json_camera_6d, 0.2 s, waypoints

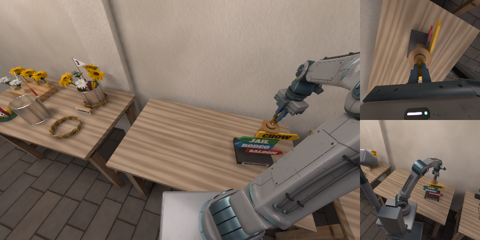R 446 -13 646, 0 65 76, 22 74 -64, 8. Base. Camera 804, 0 -66 -75
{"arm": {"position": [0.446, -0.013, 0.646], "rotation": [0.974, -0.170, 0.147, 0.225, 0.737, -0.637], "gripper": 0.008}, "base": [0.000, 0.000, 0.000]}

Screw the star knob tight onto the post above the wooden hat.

{"arm": {"position": [0.446, -0.009, 0.649], "rotation": [0.974, -0.170, 0.147, 0.225, 0.737, -0.637], "gripper": 0.000}, "base": [0.000, 0.000, 0.000]}
